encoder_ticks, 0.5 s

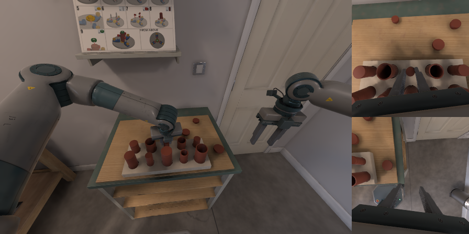R joints 101 79 -90 128 -82 97 -118, 428 -421 183, 0 0 -100, -21 -98 0, 62. L joints 102 13 -109 119 -107 78 -65, 540 -1 96, 34 4 -94, 12 -99 0, 30. Torso joints 720. Base. Camera 140 -12 596, 77 -8 -64, -10 -99 0
3199,2941,1022,3504,1118,3153,704,62,3208,2198,808,3398,833,2936,1312,30,720,0,0,2048

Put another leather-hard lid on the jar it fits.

3198,2941,1022,3504,1118,3153,704,62,3213,2199,812,3398,841,2938,1308,47,720,0,0,2048
